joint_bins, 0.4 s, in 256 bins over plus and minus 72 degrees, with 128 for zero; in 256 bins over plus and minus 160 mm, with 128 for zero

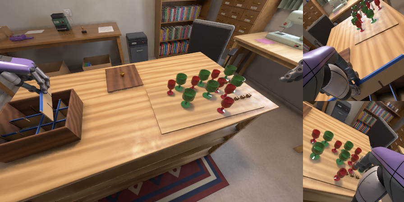R joints 90 112 -33 137 -81 71 -145, 345 -341 290, 0 0 -100, 100 0 0, 96, tips 15 -12 123, 21 106 124, 4 106 125, -13 107 122. L joints 135 84 -100 91 124 -71 -55, 467 391 193, 3 -5 -100, -53 84 -6, 0, tips 15 -40 125, 24 -54 126, 6 -54 126, -10 -37 62. Torso joints 399. Base. Head 0 48. Camera 176 -1 457, 67 0 -74, 0 -100 0

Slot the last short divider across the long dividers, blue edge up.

128 128 127 128 128 128 127 255 128 128 128 128 128 128 128 128 128 128 128 128 128 128 128 128 128 128 128 1 128 128 128 128 128 128 128 128 128 128 128 128 128 113 177 131 128 128
